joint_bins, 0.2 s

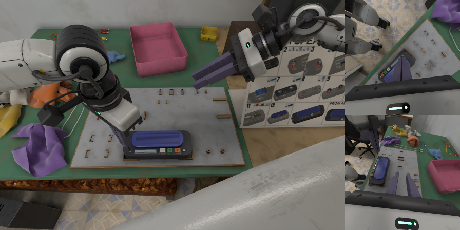R joints 72 82 -77 114 -57 47 -53, 454 -221 186, 31 71 -63, 93 -38 3, 26. L joints 92 18 -93 107 -89 87 -148, 375 19 119, 0 0 -100, 84 54 0, 2. Torso joints 378. Base. Head -21 54. Camera 138 -26 518, 55 -21 -81, -35 -94 0

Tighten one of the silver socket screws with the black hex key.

128 128 128 128 128 128 128 52 128 128 128 127 129 129 161 0 128 128 128 128 128 128
